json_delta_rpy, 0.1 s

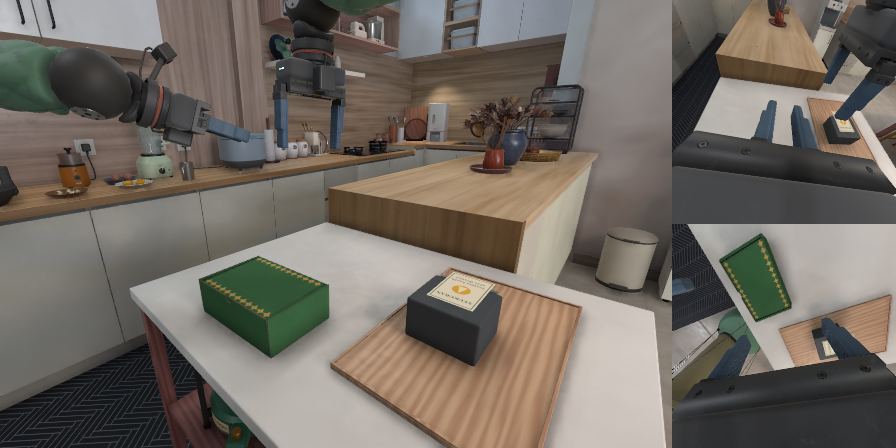R 731 200 332, -7 2 -100, 94 -32 -7, 100. L 681 321 344, 89 -31 -34, -33 -95 0, 22. Base. Camera 276 -129 364, 81 50 -31, 52 -85 -1

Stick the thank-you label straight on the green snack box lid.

{"right": {"position": {"x": -0.5, "y": 0.0, "z": 0.4}}, "left": {"position": {"x": -0.5, "y": 0.0, "z": 0.4}}, "base": {"forward": 11.4, "left": 8.5, "turn_left": -2.2}}
